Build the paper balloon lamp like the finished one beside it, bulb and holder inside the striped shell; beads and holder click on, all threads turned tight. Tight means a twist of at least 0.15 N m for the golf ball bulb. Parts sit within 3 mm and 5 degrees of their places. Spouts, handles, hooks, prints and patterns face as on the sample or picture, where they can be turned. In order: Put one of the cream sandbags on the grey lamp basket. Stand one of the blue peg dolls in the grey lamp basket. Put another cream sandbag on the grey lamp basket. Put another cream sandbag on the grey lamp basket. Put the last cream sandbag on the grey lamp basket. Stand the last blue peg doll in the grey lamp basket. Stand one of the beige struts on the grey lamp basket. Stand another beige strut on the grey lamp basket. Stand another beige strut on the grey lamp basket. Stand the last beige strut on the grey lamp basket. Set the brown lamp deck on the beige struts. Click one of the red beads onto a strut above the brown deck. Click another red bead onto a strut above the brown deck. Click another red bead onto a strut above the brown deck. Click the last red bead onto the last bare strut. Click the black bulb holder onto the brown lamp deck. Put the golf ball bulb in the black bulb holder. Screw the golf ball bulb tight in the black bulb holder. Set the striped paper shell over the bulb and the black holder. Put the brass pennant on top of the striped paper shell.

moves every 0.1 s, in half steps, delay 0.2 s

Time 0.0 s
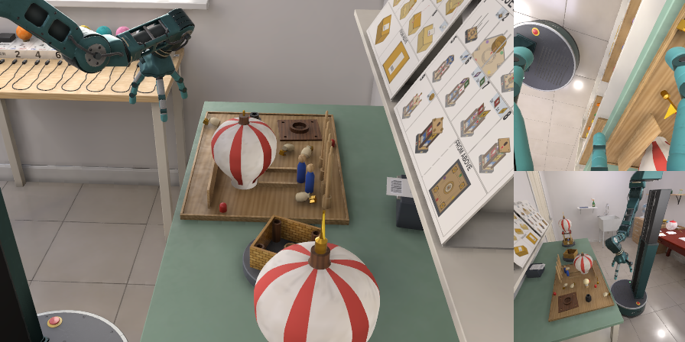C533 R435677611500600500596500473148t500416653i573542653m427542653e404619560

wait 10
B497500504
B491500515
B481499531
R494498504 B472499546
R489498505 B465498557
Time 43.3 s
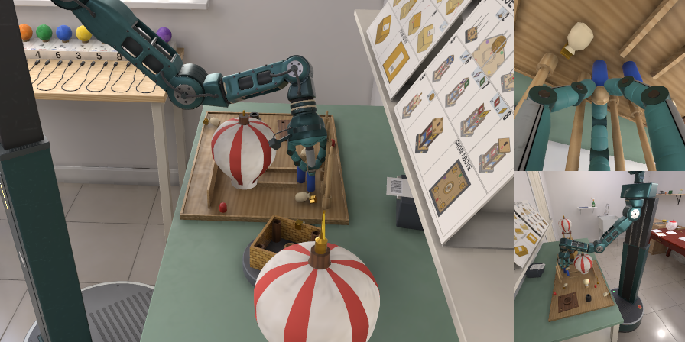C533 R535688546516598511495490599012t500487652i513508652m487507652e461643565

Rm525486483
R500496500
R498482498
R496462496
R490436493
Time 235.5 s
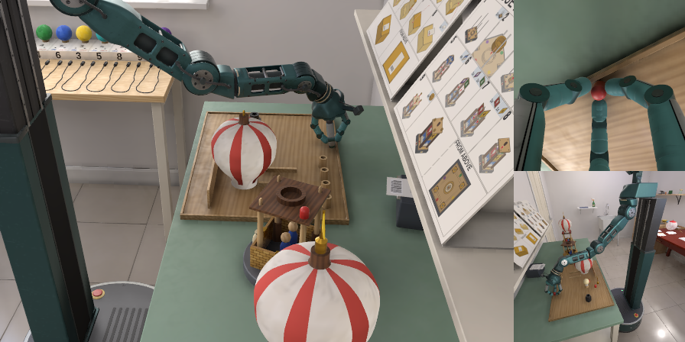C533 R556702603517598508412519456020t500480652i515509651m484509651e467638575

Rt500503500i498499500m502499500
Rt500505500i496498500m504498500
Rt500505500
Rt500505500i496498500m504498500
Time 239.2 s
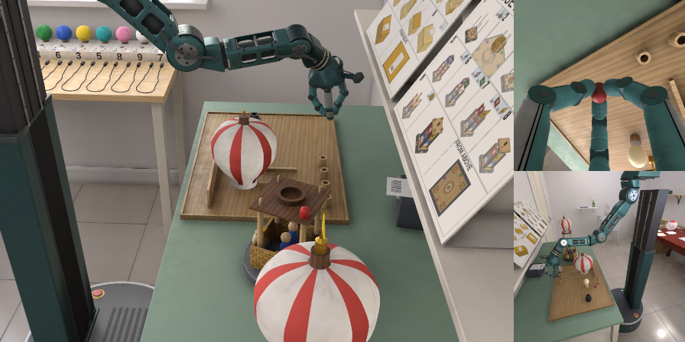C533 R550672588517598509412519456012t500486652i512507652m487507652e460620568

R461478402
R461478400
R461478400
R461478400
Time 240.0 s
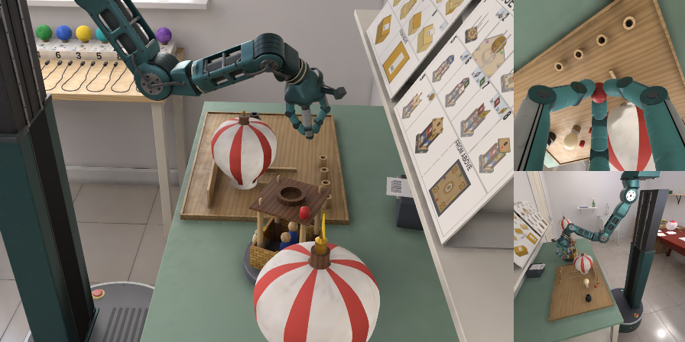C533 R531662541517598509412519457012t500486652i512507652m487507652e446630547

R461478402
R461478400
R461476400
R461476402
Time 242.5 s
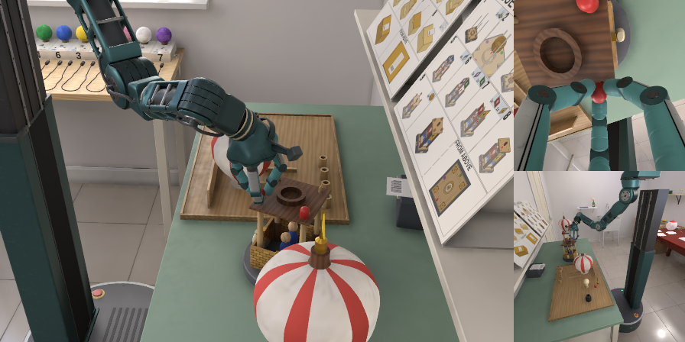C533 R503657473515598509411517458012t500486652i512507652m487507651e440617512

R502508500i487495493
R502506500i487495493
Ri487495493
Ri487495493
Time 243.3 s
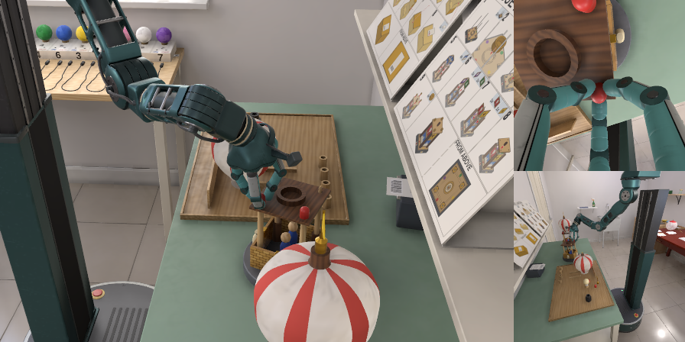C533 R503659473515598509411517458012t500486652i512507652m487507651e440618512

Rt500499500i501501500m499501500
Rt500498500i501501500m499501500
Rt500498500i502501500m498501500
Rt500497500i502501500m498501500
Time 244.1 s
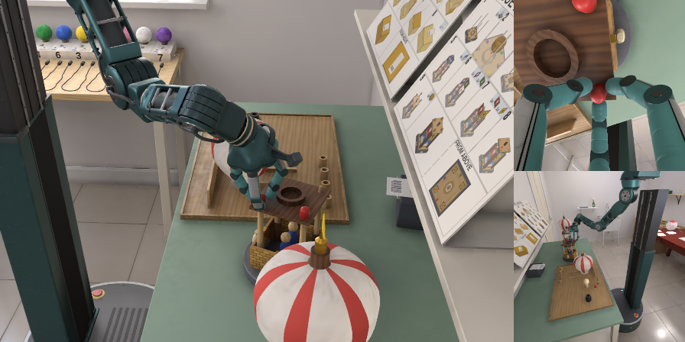C533 R503659473515598509411518458021t500481652i516509652m484510652e440618512

R500488500498500502500t500499500
R500480502496500504500i501501500m499500500
R502480502492500512500
R502484504490500520500
R502488504490500520500
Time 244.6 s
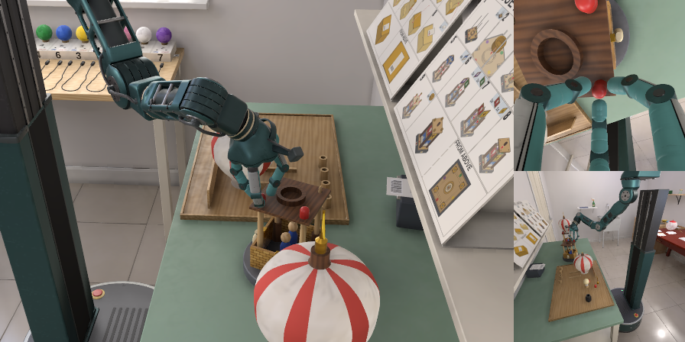C533 R503656473511599506410512457023t500480652i517510652m483510652e441617512

R502492502492500514500
R502494500496500508500
R500498500
R498502500500500500500
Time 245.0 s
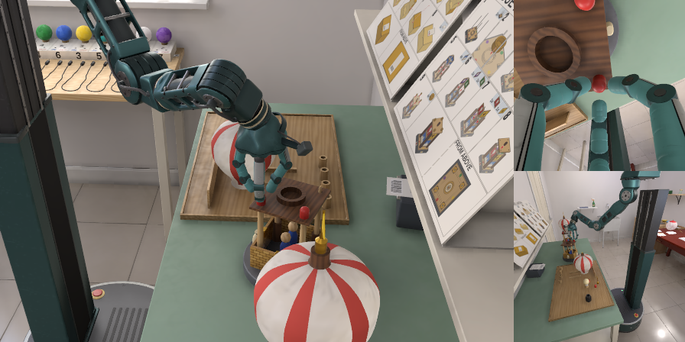C533 R504654473500600500410500457023t500480652i517510652m483510652e445615513

Rt500502500i499499500m501499500
Rt500505500i497498500m503498500
hold
Rt500505500i497498500m503498500
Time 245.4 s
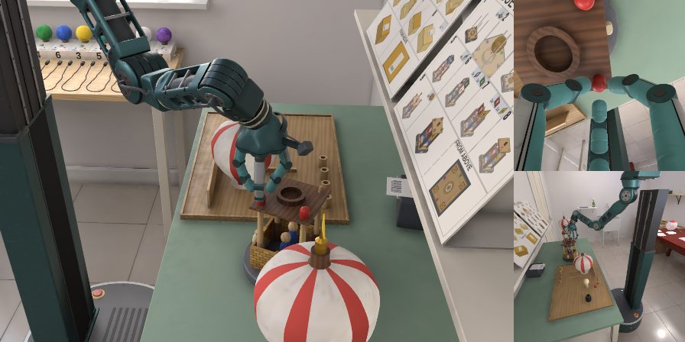C533 R503654473500600500410500457022t500481652i517510652m483510652e445615513

Rt500505500i497498500m503498500
Ri497498500m503498500
Rt500505500i497498500m503498500
Rt500505500i497498500m503498500
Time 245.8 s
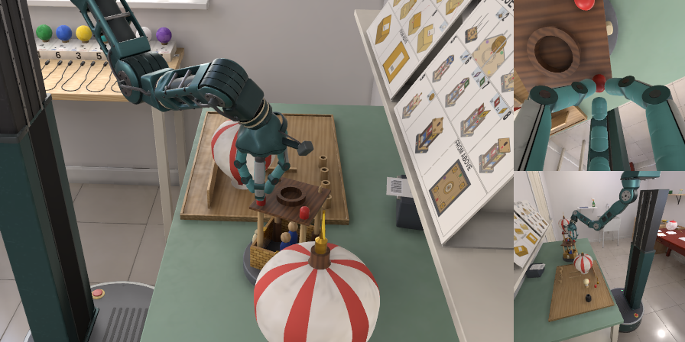C533 R503654473500600500410500457012t500487652i513508652m487508652e445615513

Rt500505500i497498500m503498500
Rt500505500i497498500m504498500
Ri496498500m504498500
Ri496498500m504498500
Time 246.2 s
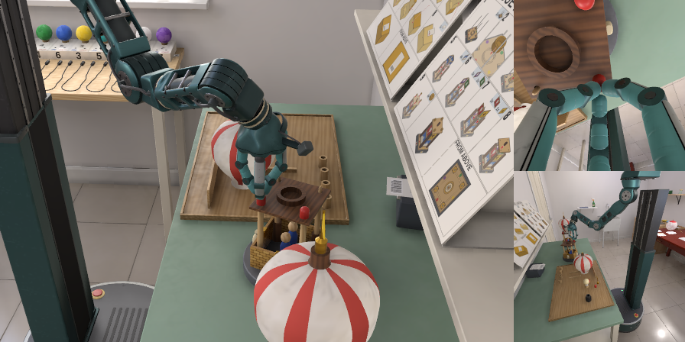C533 R503654473500600500410500457002t500493653i510506652m490505652e445615513

Rt500501500i496498500m505497500
R500504500t500501499i495497499
R500510500t500506498i495497497m505497497
R500516500t500507497i494497497m506497496
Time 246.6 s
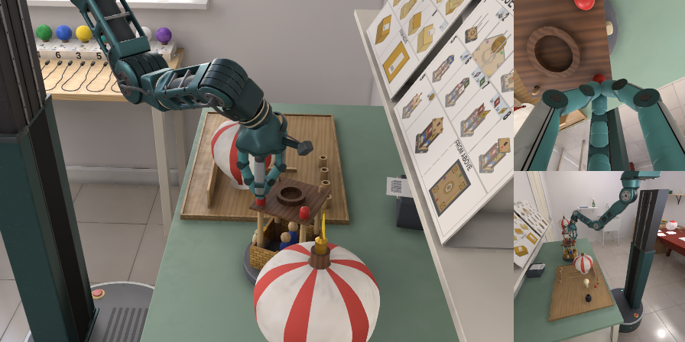C533 R503654473500600500410500457000t500493654i508505653m492504654e445615513

R498520500t500510495i490494494m510494493
R498526500t500511495i489494493m512493493
R500528500t500512494i488493492m513493492
R500528502i487492492m514492492
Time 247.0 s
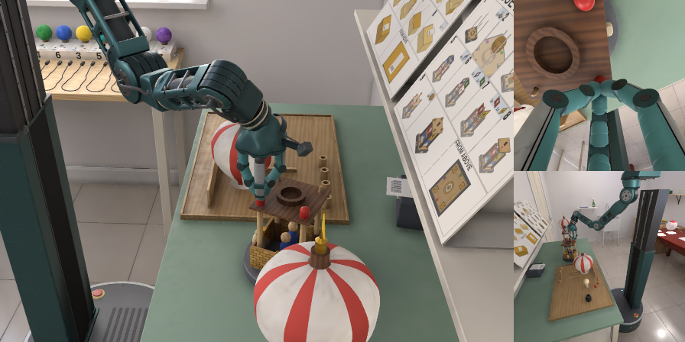C533 R503655473501600499410501457000t500494653i508505653m492505653e445615513

Rt500513493i486492491m515491491
Rt500514493i484491490m516491490
Rt500515492i483490489m517490489
R498526500t500516491m518490488
R498510500t500517491i481489488m519489488
R498490504t500517490i480489486m520488486
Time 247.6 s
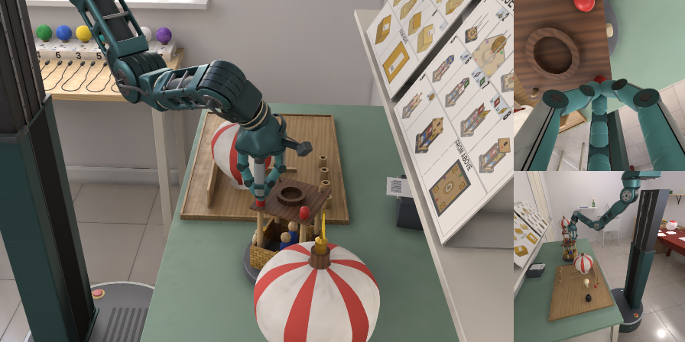C533 R503655473502600499410501457000t500494653i508505653m492505653e445615513

R498464522t500518490i479488486m521488486
R494444548500498500500t500517490i481489486m520489486
R485454580498496500500t500509494i488493491m512493491
R483476604498494498500t500494498i502501497m498501497
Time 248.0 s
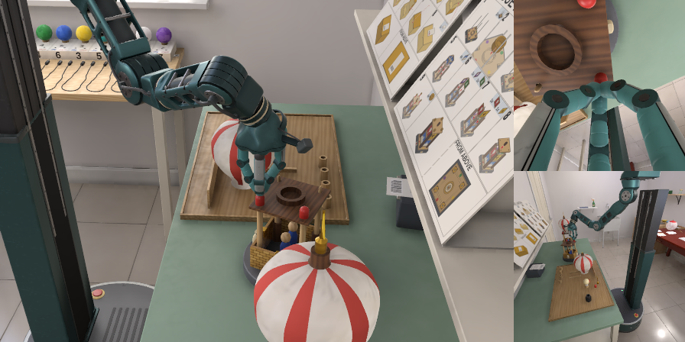C533 R503650476500600500410500457000t500495653i507504652m493504653e445617515

R483492612500494498500t500484499i512507500m488507500
R483500610500494498500t500484500i513507501m487507501
R485502608500494498500
R483502608500494500500
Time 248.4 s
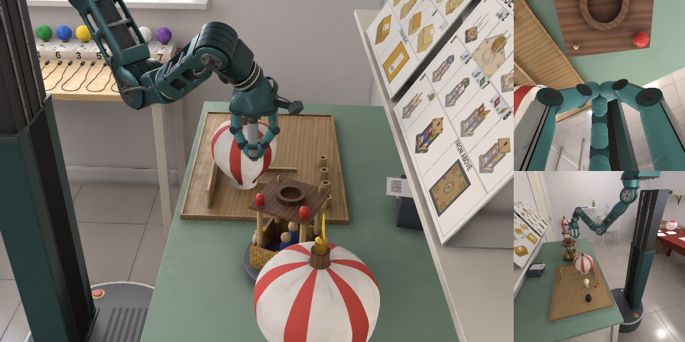C533 R499645498502600498412501453011t500485652i512507651m488507651e441626528

R481502608502494500500
R481502610502492500500
R483500610502492500500
R485500610502492500500
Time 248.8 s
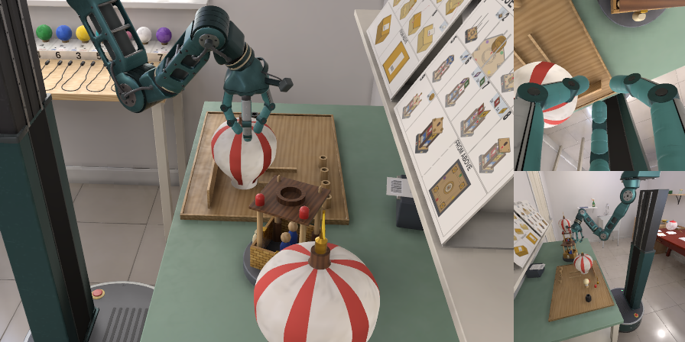C533 R496645521503600498414502449028t500478652i520511653m480511653e436633541

R485502608502492500500
R483502606502492500500
R481502608502492500500
R483504608502492500500
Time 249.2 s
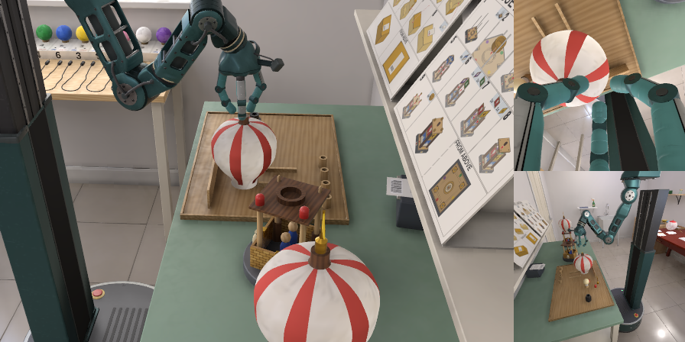C533 R492645545504600498417502444029t500478652i520511653m480511653e432637552

R483516606502492502500
R485530602502492502500
R485546594502492502500
R485560588502492502500
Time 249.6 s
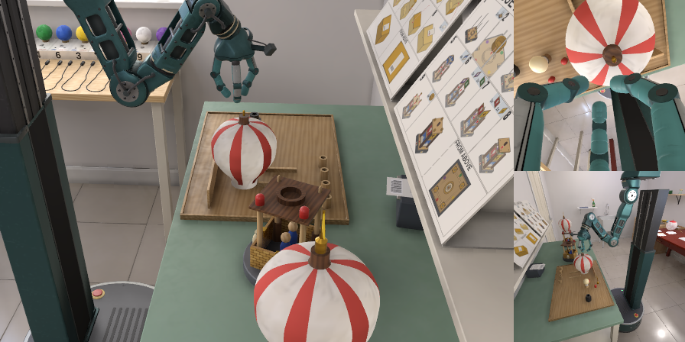C533 R488648569503600499421502439029t500478652i520511653m480511653e426639560

R487574580502492502500
R489580570502492502500
R489584568500494502500
R489586566500494500500
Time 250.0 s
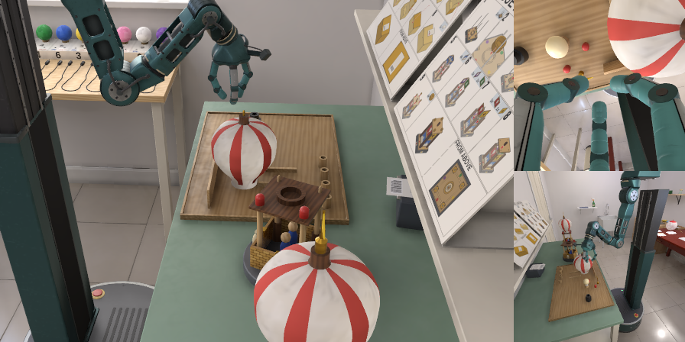C533 R485662587501600500425500434029t500477652i520511653m480511653e417641563

R491588564
R491586558502496500500
R494578546502496500500
R496568530
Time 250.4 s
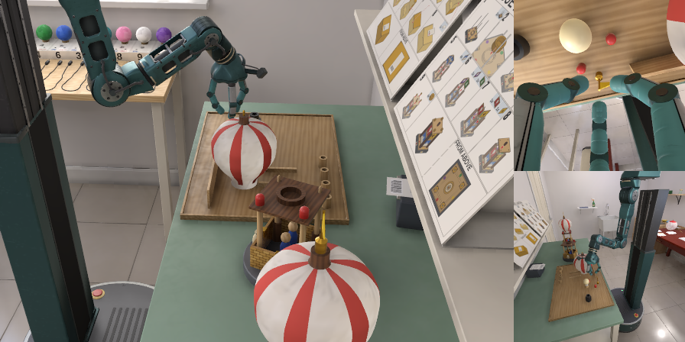C533 R483681602500600499427499431029t500477652i520511653m480511653e412642564

R498552516
R500536506
R500518502
hold
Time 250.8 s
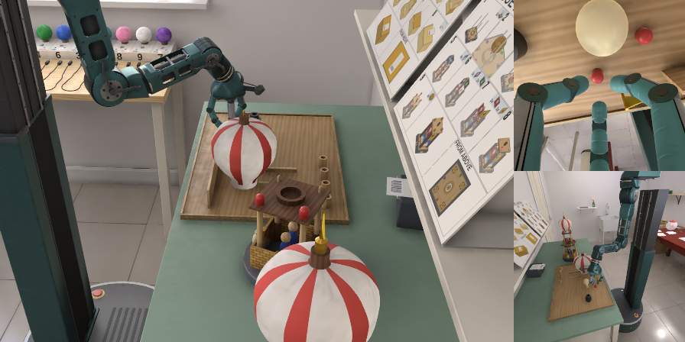C533 R482694608500600499428499430029t500477652i520511653m480511653e412642564

R500500500500498500500
hold
hold
R502516500i499500500m501499500
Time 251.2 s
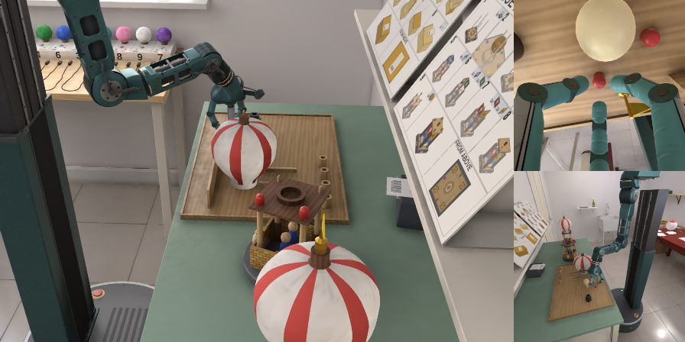C533 R482695608500600499429499430029t500477652i520511653m480511653e411642564

R500530500t500504499i495497498m505497498
R500532500t500501500i499499500m501499500
R500526500
R500516502
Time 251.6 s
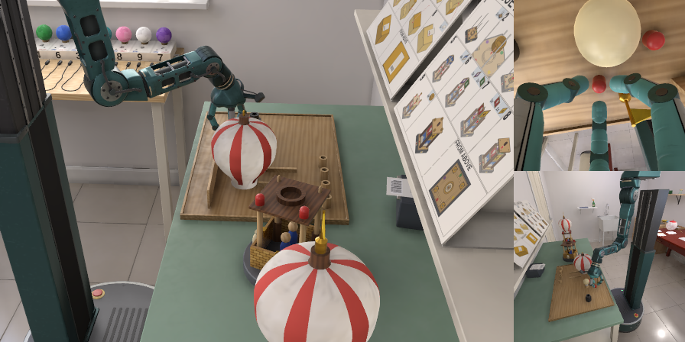C533 R482700608500600499429499430024t500479652i518510652m483510652e412642564

hold
hold
Rt500502500i498499500m503498500
Rt500504500i496498500m505497500
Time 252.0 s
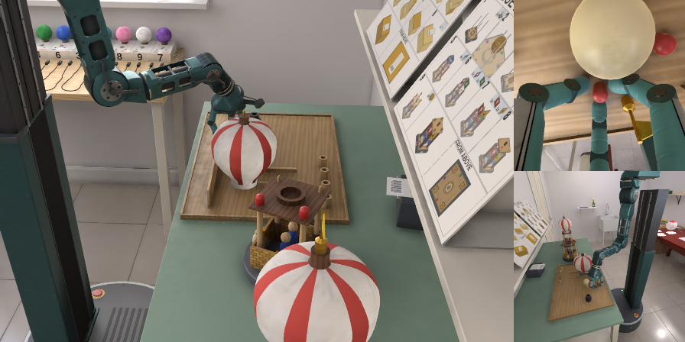C533 R482702608500600499429499430025t500479652i518510652m482510653e412642564

Rt500505500
Rt500505500i496497500m505497500
Rt500505500i496497500m505497500
Rt500505500i495497500m505497500
Rt500502498i496498497m504497497
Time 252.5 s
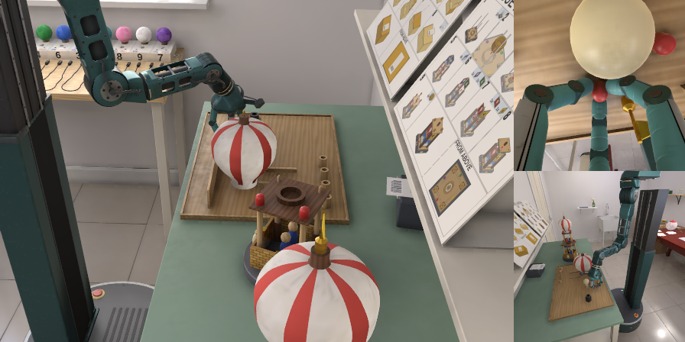C533 R482702608500600499429499430016t500484652i515509653m486508653e412642564

Rt500506496i491495494m509495494
Rt500510494i486492491m514492490
hold
hold
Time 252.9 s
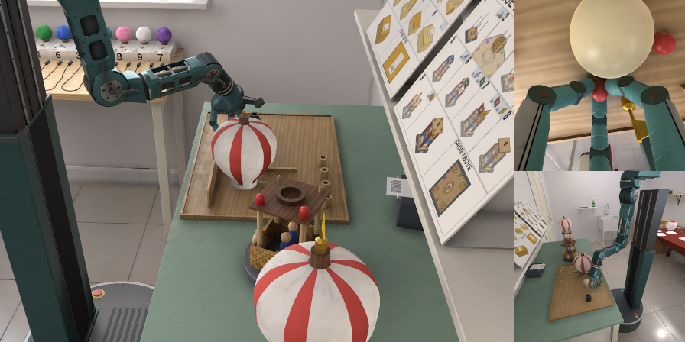C533 R482702608500600499429499430012t500485652i513508652m488507652e412642564

Rm512493493
hold
hold
R502482498
R504458496502502500500
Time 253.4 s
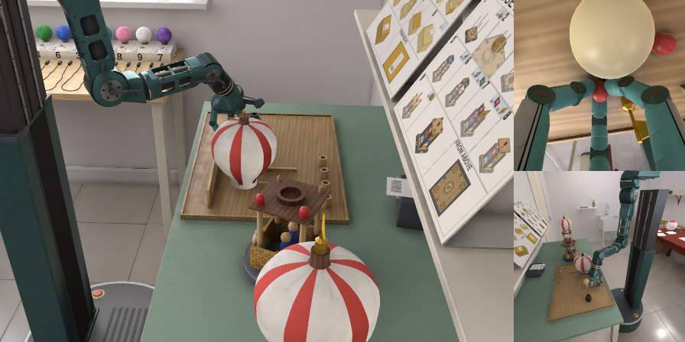C533 R482702608500600499429499430012t500486651i513508652m489506652e412642564

R514434488502504498500
R524418478500504500500
R534408468498506500500
R540404464500508500500
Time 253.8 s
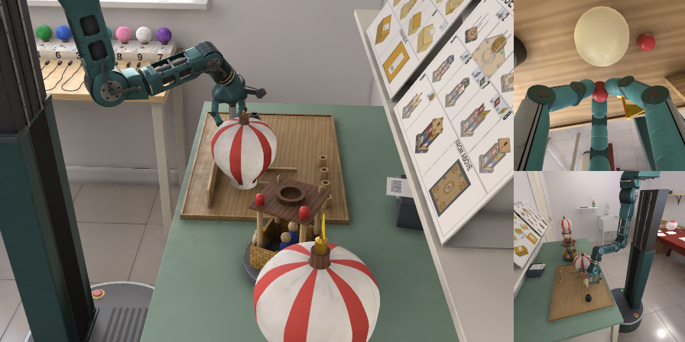C533 R485689605500600500427501431012t500486651i513508652m489506652e413642565

R542404462500510502500
R542406460500510502500
R544408458498510500500
R544410454498510500500
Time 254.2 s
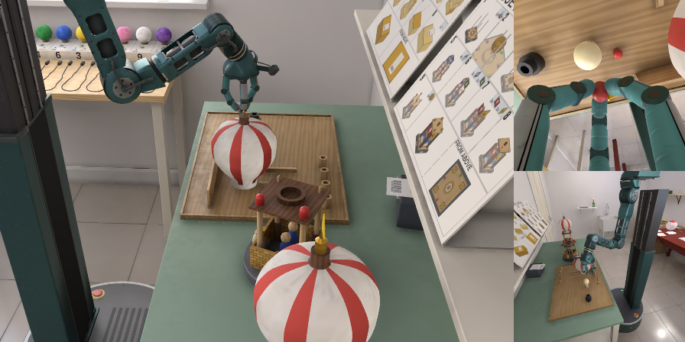C533 R494668597500600501423501437012t500486651i513508652m489506652e424640567

R547418444500512500500
R549430430500512500500
R549452416500512502500
R547470406500512502500
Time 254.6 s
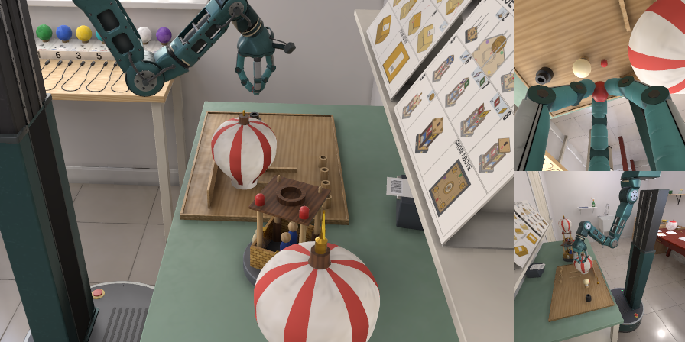C533 R504651585501600501418501443012t500486651i513508652m489506652e438635566

R545486400498512500500
R541496398498512500500
R539500396500514500500
R537500396500514498500
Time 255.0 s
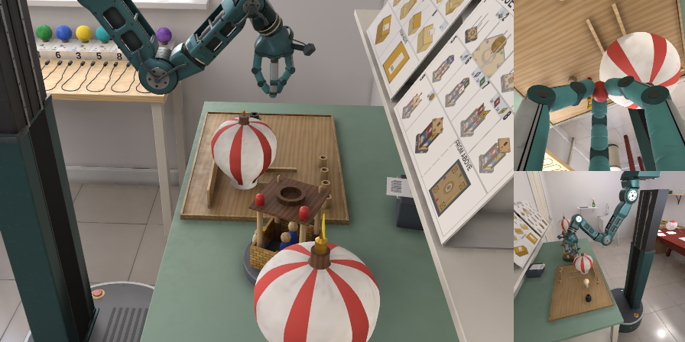C533 R514647564500600500413500451012t500486651i513508652m489506652e447630558

R533500394500512498500i486491492m512494493
R531500392498512500500
R527500392498512500500
R525500392500512500500
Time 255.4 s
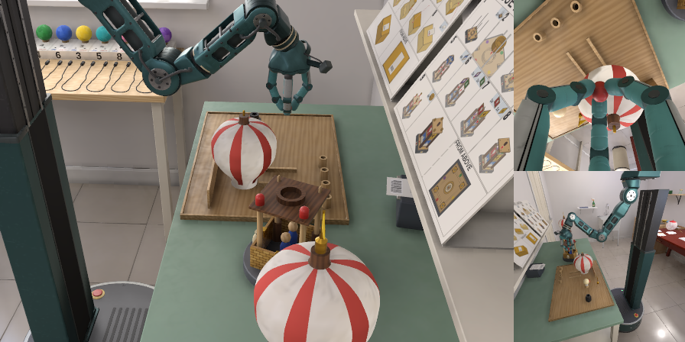C533 R521647540500600501408500460012t500486651i513508652m489506652e452626547

R523500392500512498500
R523498392498510498500
R521498392498510500500
R523500392500510500500
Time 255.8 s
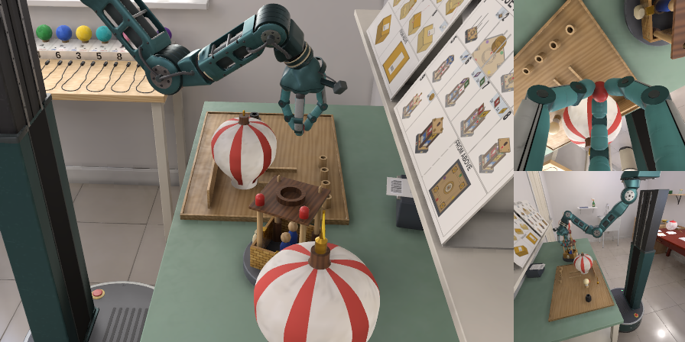C533 R526647517500600501405500468012t500486651i513508652m489506652e456619535

R523504394500508498500
R521508398498508498500i486491492m512494494
R519518414498506500500i486491492m512494494
R515528434498504500500i486491492m512494494
